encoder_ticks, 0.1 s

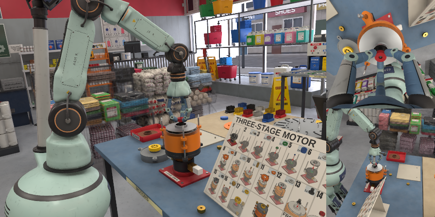R joints 13 4 116 2 52 129, 375 -86 1043, 0 0 -100, -80 -59 0, 21, tips 0 -19 146, 16 9 146, -17 9 146. Torso joints 273. Base. Camera -186 -898 1327, 50 83 -24, 85 -53 -8
2196,2095,3368,2076,2641,3517,21,0,-19,146,16,9,146,-17,9,146,273,0,0,2048

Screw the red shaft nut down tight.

2196,2095,3368,2076,2640,3756,8,0,-17,145,14,8,145,-15,7,145,273,0,0,2048
